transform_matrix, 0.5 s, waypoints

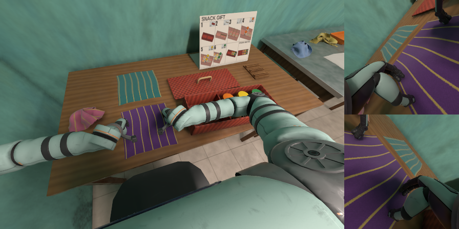R 400 -98 18, 0 -1 -100, 99 11 0, 46, tips 13 10 104, 18 69 105, 4 69 105. L 399 105 17, 0 0 -100, -99 10 0, 46, tips 13 -10 104, 18 -68 106, 3 -68 105. Base. Head -17 52. Camera 134 -22 543, 48 -18 -86, -29 -96 4
right matrix: -0.108 0.994 -0.003 0.400 0.994 0.108 -0.006 -0.098 -0.006 -0.004 -1.000 0.018; gripper: 0.046; thumb: 0.013 0.010 0.104; index: 0.018 0.069 0.105; middle: 0.004 0.069 0.105
left matrix: -0.104 -0.995 0.002 0.399 -0.995 0.104 0.001 0.105 -0.001 -0.001 -1.000 0.017; gripper: 0.046; thumb: 0.013 -0.010 0.104; index: 0.018 -0.068 0.106; middle: 0.003 -0.068 0.105
base: 0.000 0.000 0.000
head: -0.300 0.902

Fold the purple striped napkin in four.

right matrix: -0.109 0.994 -0.003 0.400 0.994 0.109 -0.004 -0.097 -0.004 -0.004 -1.000 0.011; gripper: 0.040; thumb: 0.013 0.015 0.104; index: 0.018 0.064 0.105; middle: 0.004 0.064 0.105
left matrix: -0.105 -0.994 0.002 0.399 -0.994 0.105 0.001 0.105 -0.001 -0.002 -1.000 0.012; gripper: 0.040; thumb: 0.013 -0.015 0.104; index: 0.018 -0.063 0.106; middle: 0.003 -0.063 0.105
